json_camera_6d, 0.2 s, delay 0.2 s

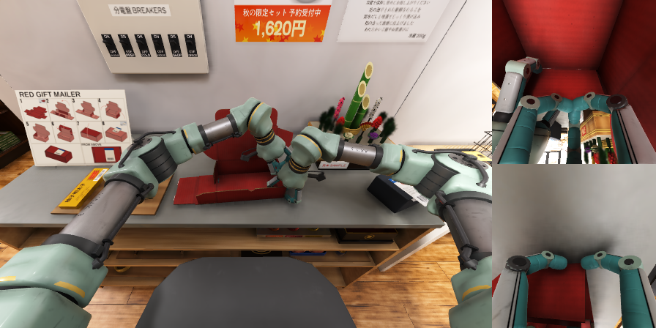R 132 105 619, -14 65 74, -53 59 -61, 25, tips 0 -20 133, 17 10 132, -18 10 133. L 123 13 624, 42 60 68, -59 -39 71, 0, tips 0 5 131, 4 -6 130, -7 -4 131. Base. Head 0 42. Camera 498, 0 -74 -67
{"right": {"position": [0.132, 0.105, 0.619], "rotation": [0.838, 0.477, -0.266, -0.529, 0.586, -0.614], "gripper": 0.025, "thumb": [0.000, -0.020, 0.133], "index": [0.017, 0.010, 0.132], "middle": [-0.018, 0.010, 0.133]}, "left": {"position": [0.123, 0.013, 0.624], "rotation": [-0.692, 0.696, -0.192, -0.588, -0.390, 0.709], "gripper": 0.000, "thumb": [0.000, 0.005, 0.131], "index": [0.004, -0.006, 0.130], "middle": [-0.007, -0.004, 0.131]}, "base": [0.000, 0.000, 0.000], "head": [-0.001, 0.731]}

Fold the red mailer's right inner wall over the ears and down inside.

{"right": {"position": [0.130, 0.107, 0.608], "rotation": [0.566, 0.704, -0.428, -0.814, 0.398, -0.423], "gripper": 0.025, "thumb": [0.000, -0.020, 0.133], "index": [0.018, 0.010, 0.133], "middle": [-0.018, 0.010, 0.133]}, "left": {"position": [0.124, 0.019, 0.629], "rotation": [-0.694, 0.691, -0.200, -0.592, -0.390, 0.706], "gripper": 0.000, "thumb": [0.000, 0.001, 0.129], "index": [0.000, 0.000, 0.128], "middle": [0.002, 0.001, 0.127]}, "base": [0.000, 0.000, 0.000], "head": [-0.001, 0.732]}
